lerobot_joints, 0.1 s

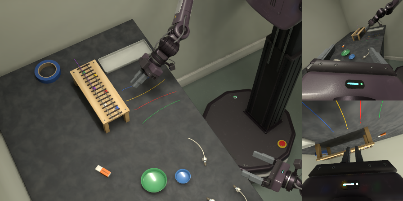R joints 6 37 -47 92 21 -36 59, 558 -213 953, 81 -5 -59, 20 96 19, 14. L joints 21 66 -62 62 13 76 -146, 476 367 1065, 41 -91 -7, -84 -35 -41, 110. Torso joints 945. Base. Camera 1133 741 2604, -30 -44 -85, -80 60 -3
{"right_j1.pos": 6.3, "right_j2.pos": 36.7, "right_j3.pos": -47.1, "right_j4.pos": 91.6, "right_j5.pos": 21.5, "right_j6.pos": -35.9, "right_j7.pos": 59.0, "right_grip.pos": 13, "left_j1.pos": 20.8, "left_j2.pos": 66.1, "left_j3.pos": -62.0, "left_j4.pos": 62.0, "left_j5.pos": 12.8, "left_j6.pos": 76.1, "left_j7.pos": -146.1, "left_grip.pos": 100, "t1.pos": 945.0, "forward.pos": 0.0, "left.pos": 0.0, "turn_left.pos": 0.0}

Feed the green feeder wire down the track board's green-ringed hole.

{"right_j1.pos": 7.1, "right_j2.pos": 32.9, "right_j3.pos": -44.4, "right_j4.pos": 94.6, "right_j5.pos": 8.5, "right_j6.pos": -49.7, "right_j7.pos": 61.9, "right_grip.pos": 13, "left_j1.pos": 20.8, "left_j2.pos": 66.0, "left_j3.pos": -62.0, "left_j4.pos": 61.9, "left_j5.pos": 12.8, "left_j6.pos": 76.1, "left_j7.pos": -146.1, "left_grip.pos": 100, "t1.pos": 945.9, "forward.pos": 0.0, "left.pos": 0.0, "turn_left.pos": 0.0}
